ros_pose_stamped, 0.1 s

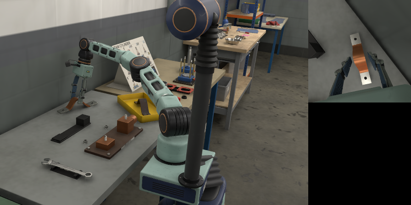R 647 -274 61, 11 23 -97, 90 -44 0, 62. Base. Camera -272 1113 704, 31 -88 -37, -93 -36 7
pose: {position: {x: 0.6469, y: -0.2737, z: 0.0611}, orientation: {x: -0.841, y: -0.526, z: -0.109, w: 0.069}}
gripper: {position: 0.0624}
base: {forward: 0.0000, left: 0.0000, turn_left: 0.000}

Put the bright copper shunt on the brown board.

pose: {position: {x: 0.6469, y: -0.2743, z: 0.0617}, orientation: {x: -0.840, y: -0.526, z: -0.109, w: 0.068}}
gripper: {position: 0.0224}
base: {forward: -0.0002, left: 0.0000, turn_left: 0.000}
